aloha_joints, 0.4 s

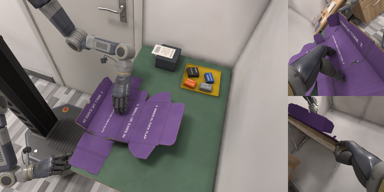R joints 17 1 35 46 100 -90 -133, 413 -247 750, 75 45 -49, 42 25 87, 0, tips 33 78 95, 29 110 122, 6 40 64, -10 37 59, -22 38 54. L joints 12 30 -25 72 47 -82 -78, 514 69 835, 14 -1 -99, -5 100 -2, 95, tips 14 9 124, 20 -102 125, 3 -100 125, -12 -102 122, -28 -100 105. Torso joints 622. Base. Camera 778 -391 1605, -19 56 -81, 94 35 2
[0.217, 0.516, -0.428, 1.255, 0.823, -1.439, -1.365, 0.99, 0.014, 0.009, 0.124, 0.020, -0.102, 0.125, 0.003, -0.100, 0.125, -0.012, -0.102, 0.122, -0.028, -0.100, 0.105, 0.300, 0.021, 0.616, 0.808, 1.737, -1.564, -2.325, 0.00, 0.033, 0.078, 0.095, 0.029, 0.110, 0.122, 0.006, 0.040, 0.064, -0.010, 0.037, 0.059, -0.022, 0.038, 0.054, 0.622, 0.000, 0.000, 0.000]

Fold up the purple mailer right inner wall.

[0.214, 0.512, -0.432, 1.218, 0.820, -1.426, -1.385, 0.96, 0.015, 0.006, 0.125, 0.021, -0.101, 0.126, 0.004, -0.100, 0.126, -0.013, -0.101, 0.122, -0.028, -0.100, 0.105, 0.249, -0.027, 0.564, 1.058, 1.724, -1.502, -2.114, 0.00, 0.033, 0.078, 0.094, 0.029, 0.111, 0.122, 0.006, 0.040, 0.064, -0.010, 0.037, 0.060, -0.022, 0.038, 0.054, 0.621, 0.000, 0.000, 0.000]
